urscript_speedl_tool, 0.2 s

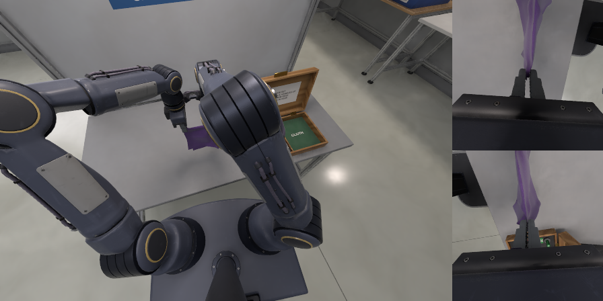R -50 517 433, 1 100 0, -20 0 98, 2. L -172 519 407, 1 100 -1, 21 -1 -98, 7. Base. Head -9 60. Camera 780, 0 87 50, 100 0 0

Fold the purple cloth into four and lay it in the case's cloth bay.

speedl(in_tool([0.000, 0.000, 0.000, 0.00, 0.00, 0.00]), a=5) # right
rq_move(255) # right
speedl(in_tool([-0.002, 0.000, 0.002, 0.00, 0.00, 0.00]), a=5) # left
rq_move(243) # left
set_base([0.000, 0.000, 0.00])
set_head([0.00, 0.00])
